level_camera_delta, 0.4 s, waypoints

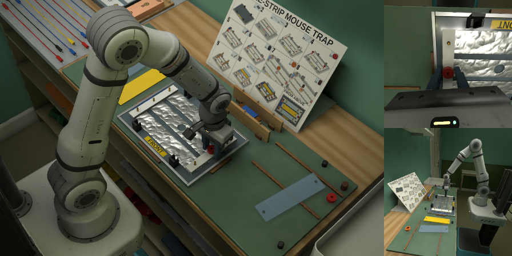R 48 1124 830, 0 100 0, -74 0 68, 32. Base. Camera 1181, -1 78 63, 100 1 0

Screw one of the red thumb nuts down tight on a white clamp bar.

R500500500500409500500 B500500500
